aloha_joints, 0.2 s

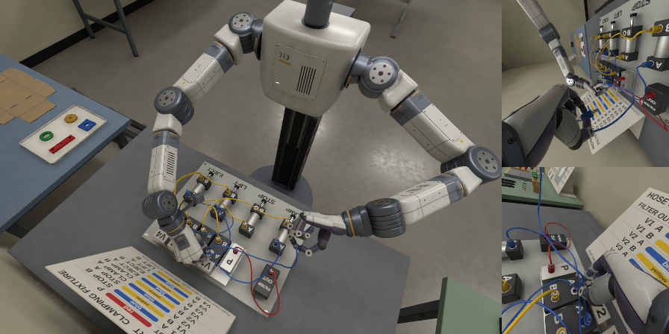R joints 68 15 -80 49 108 -50 -27, 662 0 81, -25 26 -93, 64 76 4, 2, tips 14 33 124, 16 55 126, 7 45 63, -11 43 55, -22 42 51. L joints 48 68 -50 109 112 -37 -109, 575 222 256, 81 -24 -53, 28 96 0, 3, tips 18 -33 107, 18 -56 109, 7 -45 62, -10 -43 55, -22 -42 51. Torso joints 765. Base. Camera 814 210 897, -51 -26 -82, -50 87 3
[0.830, 1.188, -0.868, 1.908, 1.948, -0.648, -1.898, 0.03, 0.018, -0.033, 0.107, 0.018, -0.056, 0.109, 0.007, -0.045, 0.062, -0.010, -0.043, 0.055, -0.022, -0.042, 0.051, 1.195, 0.265, -1.394, 0.847, 1.884, -0.868, -0.463, 0.02, 0.014, 0.033, 0.124, 0.016, 0.055, 0.126, 0.007, 0.045, 0.063, -0.011, 0.043, 0.055, -0.022, 0.042, 0.051, 0.765, 0.000, 0.000, 0.000]

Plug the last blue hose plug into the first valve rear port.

[0.829, 1.188, -0.868, 1.908, 1.949, -0.648, -1.898, 0.00, 0.017, -0.037, 0.103, 0.020, -0.046, 0.103, 0.007, -0.045, 0.062, -0.010, -0.043, 0.055, -0.021, -0.041, 0.051, 1.191, 0.263, -1.393, 0.842, 1.883, -0.866, -0.468, 0.00, 0.021, 0.064, 0.111, 0.022, 0.025, 0.110, 0.007, 0.045, 0.062, -0.011, 0.044, 0.055, -0.022, 0.042, 0.051, 0.765, 0.000, 0.000, 0.000]
